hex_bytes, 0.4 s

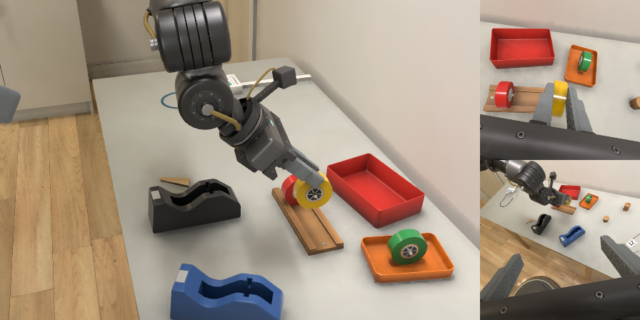R -194 150 330, 46 62 64, 81 0 -58, 110. L 107 455 670, 73 67 11, 15 0 -99, 18. Camera 1390, 0 54 84, 100 -1 0

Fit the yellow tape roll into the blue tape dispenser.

80080080080080080000061BB4F5E468D7EF952FF7
